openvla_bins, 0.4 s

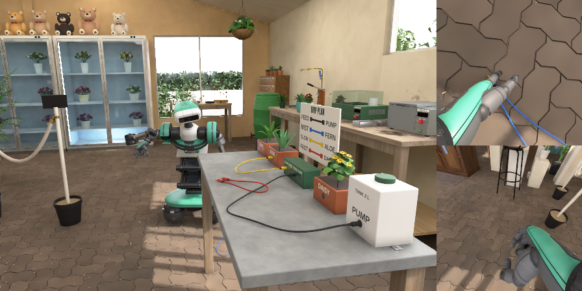R -589 97 2349, 19 95 -24, -98 20 0, 13, tips 17 27 107, 17 67 108, 6 43 75, -10 40 66, -21 39 60. L 115 686 2676, -3 77 -64, -42 -59 -69, 47, tips 68 -88 87, 34 -146 93, 5 -154 101, -23 -148 94, -49 -124 82. Base. Camera 1324, -2 -98 -21

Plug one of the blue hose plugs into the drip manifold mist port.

128 128 128 128 128 128 35 128 128 128 128 128 128 128 128 128 128 128 128 128 128 128 128 137 130 127 127 128 125 128 128 128 128 128 128 128 128 128 128 128 128 128 128 128 128 128 128
